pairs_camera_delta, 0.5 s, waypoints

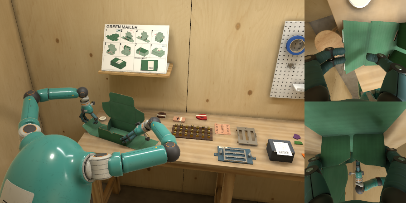R -142 206 1725, -66 35 66, -51 44 -74, 126, tips 0 -85 139, 12 68 146, -12 71 146. L -417 146 1864, 12 87 48, 87 14 -47, 44, tips 0 32 129, 12 -29 130, -12 -29 130. Base. Camera 1863, -2 -88 -47

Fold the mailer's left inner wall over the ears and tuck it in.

R: position x=-2 y=+7 z=+4 rotation rx=-0.6 ry=-0.4 rz=-0.3 grip=-4 thumb thumb_x=+0 thumb_y=+21 thumb_z=+8 index index_x=+0 index_y=-26 index_z=+4 middle middle_x=+0 middle_y=-9 middle_z=+3 | L: position x=+17 y=-10 z=-16 rotation rx=+5.7 ry=-4.9 rz=+9.6 grip=-4 thumb thumb_x=+0 thumb_y=+0 thumb_z=+0 index index_x=+0 index_y=+4 index_z=-1 middle middle_x=+0 middle_y=+5 middle_z=-1 | base forward=+0 left=+0 turn_left=+0.0
